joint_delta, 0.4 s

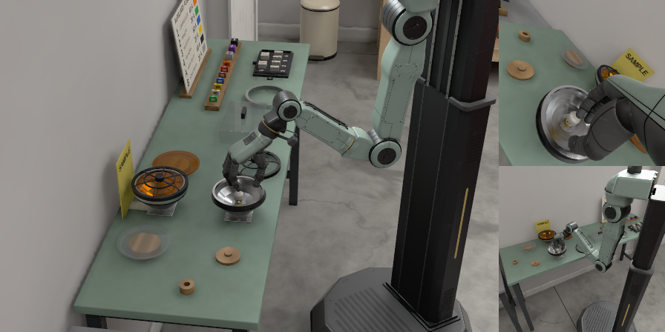R joints 16 0 128 2 -90 -2, 524 -99 103, 1 1 -100, 98 -22 1, 35, tips 20 29 148, 27 82 150, 5 83 150, -16 83 145. Torso joints 667. Base. Camera 1364 1588 1404, -38 -75 -55, -89 45 -1

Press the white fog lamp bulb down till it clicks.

R498488471497538498501t500500500i500501500m500500499r500500500 B500500500
